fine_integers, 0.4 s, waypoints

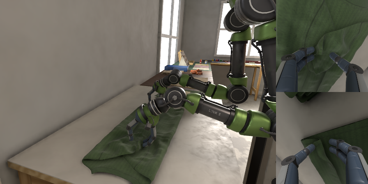R 497 -238 39, 29 0 -96, -91 29 -28, 37, tips 0 -27 145, 12 27 146, -12 26 147. L 422 244 49, 29 0 -96, 92 26 28, 40, tips 0 29 145, 12 -28 146, -12 -28 146. Base. Camera 204 848 431, 34 -90 -27, -94 -35 2
49713,-23801,3864,-17212,23207,-2587,3686,0,-2744,14518,1152,2670,14645,-1152,2636,14664,42155,24421,4874,17561,23008,2654,3954,0,2883,14522,1151,-2800,14642,-1151,-2764,14639,0,0,0

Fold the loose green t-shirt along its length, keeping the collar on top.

51162,-23873,4356,-18194,24544,-933,3723,0,-2736,14523,1151,2708,14612,-1151,2623,14670,41541,24713,4816,18442,24166,1134,3991,0,2891,14517,1152,-2763,14634,-1152,-2751,14645,-11,-3,0
